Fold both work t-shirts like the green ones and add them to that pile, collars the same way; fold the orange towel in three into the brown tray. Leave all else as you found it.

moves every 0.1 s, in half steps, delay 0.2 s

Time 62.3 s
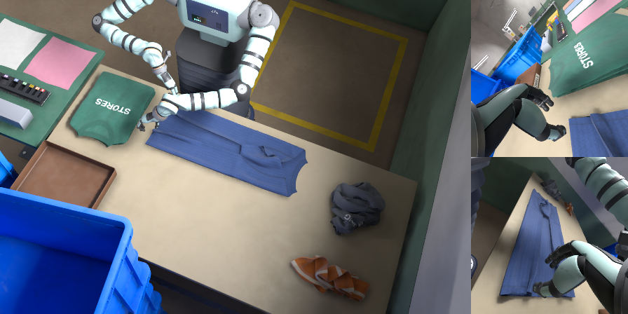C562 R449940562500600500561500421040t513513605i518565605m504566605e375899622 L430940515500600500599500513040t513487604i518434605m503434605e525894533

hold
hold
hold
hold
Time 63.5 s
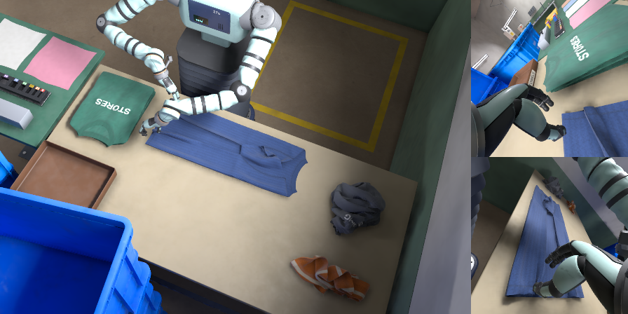C562 R450952562500600500561500421040t513513605i518565605m504566605e378905626 L430952515500600501599500513040t513487604i518434605m503434605e523899537

R504552502 L504550500
R502542502500500502500 L504542500
R504528502 L502530500
R504514502 L504514500
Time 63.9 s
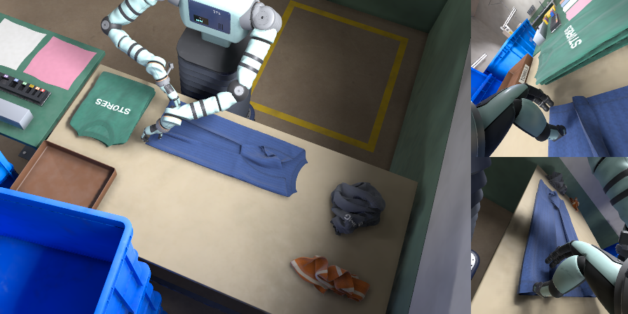C562 R450963562500600500561500421040t513513605i518565605m504566605e381910629 L431963514500600500599500513040t513487604i518434605m503434605e521903541

hold
hold
hold
hold
hold
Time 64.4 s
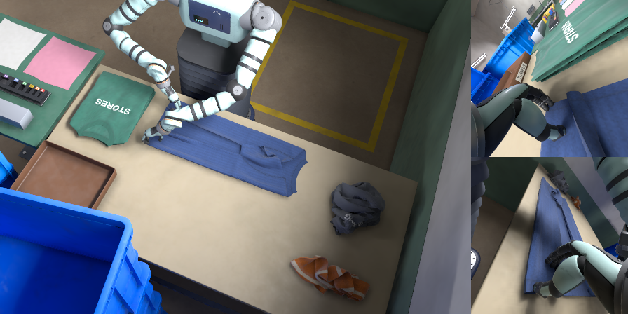C562 R450966562500600500561500421040t513513605i518565605m504566605e382911629 L431966514500600500599500513040t513487604i518434605m503434605e520904541

R502498500 L502498502
R502500500 L502500502
L502502502
R502500502 L502502500
R502500502 L504502500
R502500500 Lm501500500
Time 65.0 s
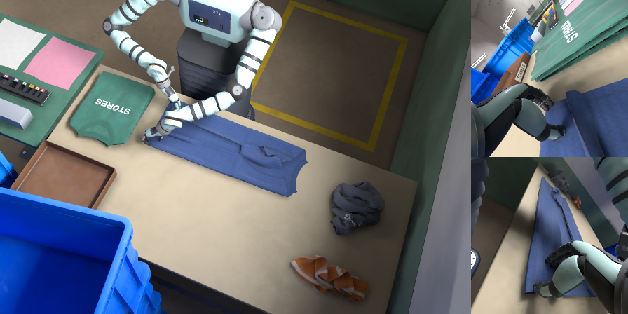C562 R450966562500600500561500421040t513513605i518565605m504566605e382911629 L431966514500600500599500513040t513487604i518434605m503434605e520904542

R502500500 L502502500
R502500500 L502502500
R502502500 Li500501501
hold
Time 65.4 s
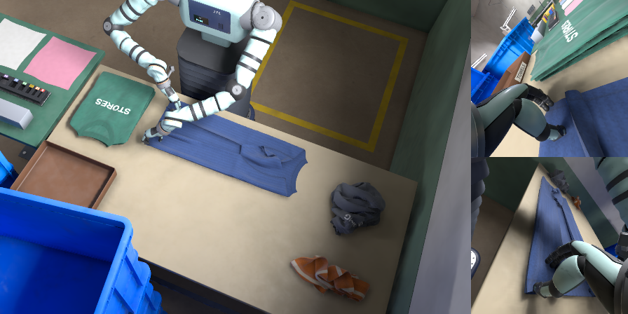C562 R450966562500600500561500421040t513513605i518565605m504566605e382912629 L431967514500600500599500514040t513487604i518435605m504435605e519904542

Rm500500501 Lm500500501
hold
Rm499500501
Lt499500500
Rt500503500i500497500m500497500 Lt499497501i500504500m500503500
Rt500505500i500495500m500495500 Lt500495501i500506500m500506500
Rm500495500 Lt500495500i500506500
Rt500505500i500495500m500495500 L504504500t500494500i500507500m500506500
Rt500505500i500495500m500495500 Lt500493500i500507500m500506500
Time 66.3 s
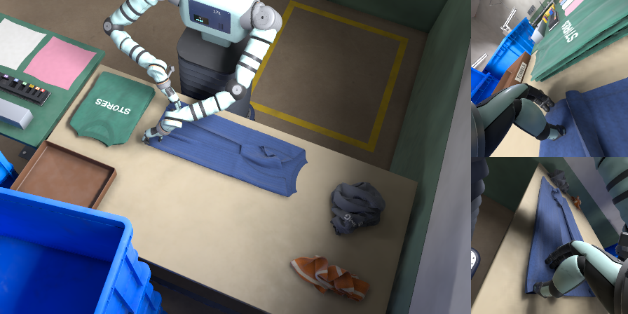C562 R450966562500600500561500421037t513514605i518563605m503563605e382912629 L431967514499600500599501514036t512486605i518437606m504438606e519904542

R500502502t500505500i500495500m500495500 Li500507500m500506500
Rt500505500i500495500m500495500 L504502502t500493500i500507500m500506500
Rt500505500i500494500m500494500 Lt500492499i500508499m500506499
Rt500506500i500494500m500494500 L504504500t500492499i500508499m500506500
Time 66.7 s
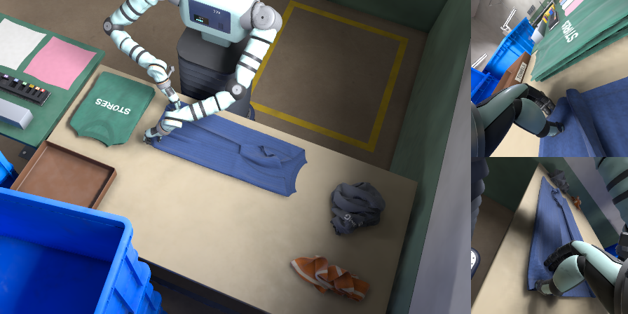C562 R450966562500600500561500421027t512518605i517558605m503558605e382912629 L431967514499600500599500514024t513481605i518444606m504445606e519904542

Rt500506500i500494500m500494500 Lt500492499i500507499m500505500
Rt500506500i500494500m500494500 Li500506500m500504501
Rt501507500i500493500m500494500 Lt500494500i500505500m500505500
R502502500t501507499i500493499m500494499 Lt500493500i500506500m500505500
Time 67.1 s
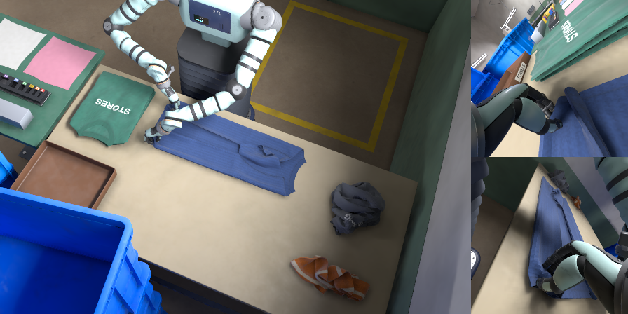C562 R450966562500600500561500421016t512523605i517551606m503552606e382912629 L431967514500600500599500513009t513475605i518452605m504453605e519904542

Rt501508499i500492499m500493499 Lt500492500i500507499m500506500
Rt501507499i500492498m500493499 L502502500t500497499i500507498m500506500
Lt500492498i499503499m500502499
Rt500506499i500493498m500494499 Lt501480494i498509496m500506497
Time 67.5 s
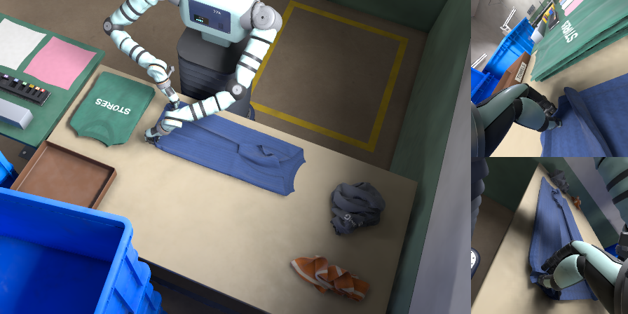C562 R450966562500600500561500421005t512528605i518546606m503546606e382912629 L431966514500600500599500513004t513473606i518457606m504457606e519904542

Rt501507498i500497499m501497499 Lt503468488i497515493m500508495
Rt502518493i499489495m501493496 Lt505462482i497520489m501511493
Rt504529487i497482491m501489494 Lt505463482
Rt504532484i497481490m501488494 L502504500t505463482
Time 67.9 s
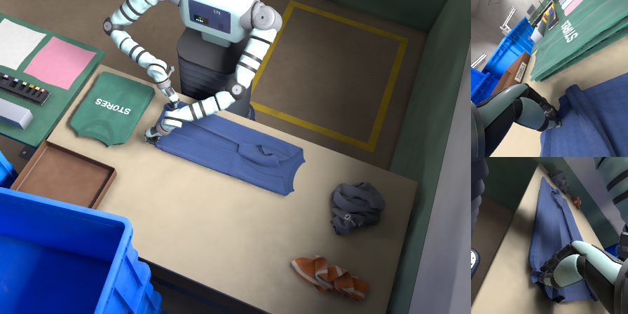C562 R450966562500600500561500421001t512529605i518542605m503543606e382912629 L431967514500600500599500513001t512473606i517460605m503458606e519904542

Ri496483491m501490495
Rt505531485i497482490 L504502500m502512494
hold
hold
